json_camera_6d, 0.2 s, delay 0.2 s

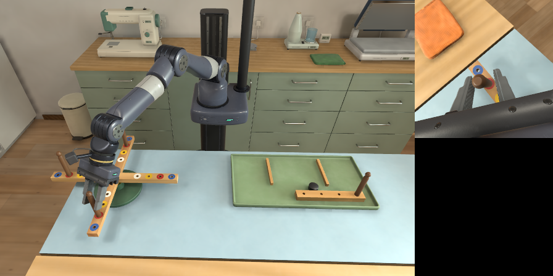R -330 185 764, -25 96 14, -89 -29 35, 35. Base. Camera 766, -1 -77 -64
{"arm": {"position": [-0.330, 0.185, 0.764], "rotation": [-0.375, 0.037, -0.926, -0.892, -0.288, 0.349], "gripper": 0.035}, "base": [0.000, 0.000, 0.000]}

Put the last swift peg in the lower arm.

{"arm": {"position": [-0.305, 0.130, 0.756], "rotation": [-0.368, 0.039, -0.929, -0.896, -0.283, 0.343], "gripper": 0.035}, "base": [0.000, 0.000, 0.000]}
